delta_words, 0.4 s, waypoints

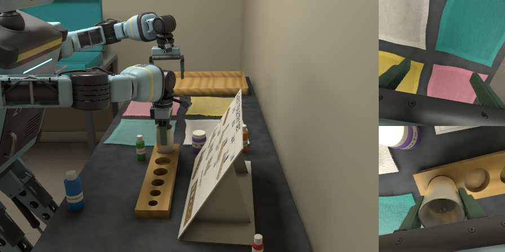R -98 543 1149, 0 100 0, -5 0 -100, 60. L -99 410 1461, 2 100 -1, -100 2 6, 110. Base. Camera 624, -1 40 92, 100 2 0

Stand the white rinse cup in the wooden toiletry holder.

R down 9 away 1 tipaway 0 close 5 L right 0 B500500500
